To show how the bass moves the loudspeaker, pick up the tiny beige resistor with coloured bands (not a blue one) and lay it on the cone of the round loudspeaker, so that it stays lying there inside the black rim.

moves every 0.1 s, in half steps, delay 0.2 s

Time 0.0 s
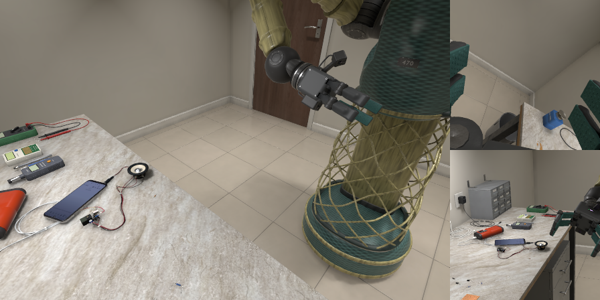C532 R570549359560522423433461437112e524462496

hold
R489508499500504500500
R471520498497512501500
R448536500496522500500
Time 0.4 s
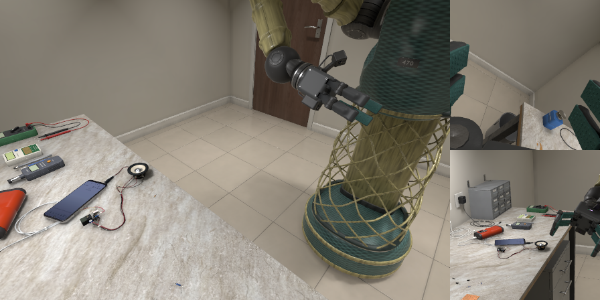C532 R569550358559522423433461437112e523463497

R425548501494530499500
R410552504494534499500
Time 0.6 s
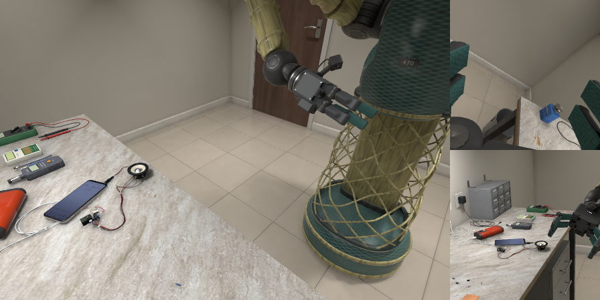C532 R564553358553521418428460443112e519469501

R403550507496536498500e463594562
R404544510499536497500
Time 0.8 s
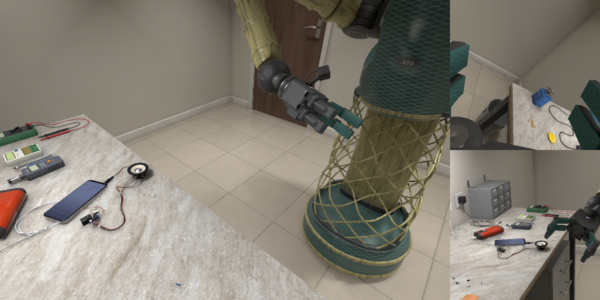C532 R554559358542519411421459454112e514480507

R406540511501534498497
R404536514505532498500
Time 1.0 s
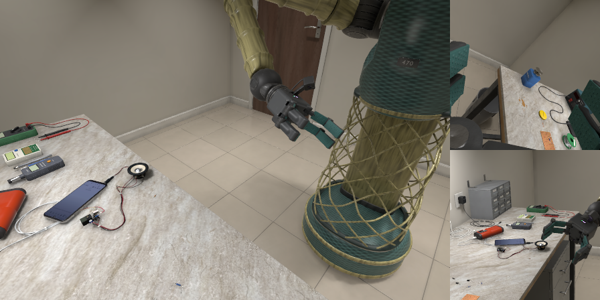C532 R543564360531518407416460465112e511489513

R400534517505532498493
R400530517508530498500
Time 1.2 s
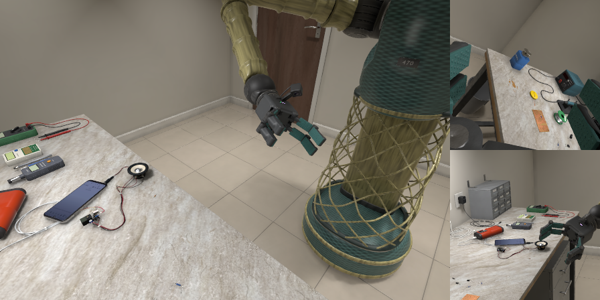C532 R532569361519520404412461474109e510494518

R399530519510530494492
R397526520511530492500
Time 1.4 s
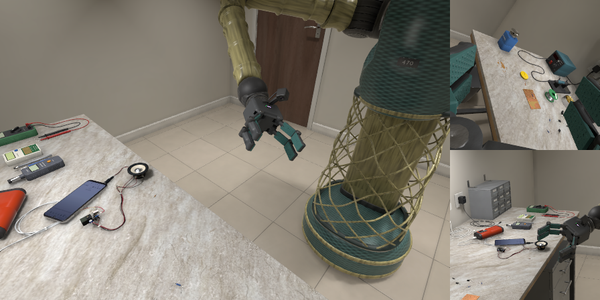C532 R521572363509522403409463483103e509495520

R397526522514530491492
R396524524516528491500
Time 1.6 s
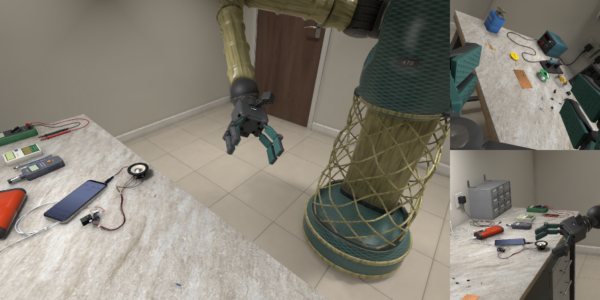C532 R510575366499526403406466492095e510494521

R396524524516526488492
R396524524516524486500
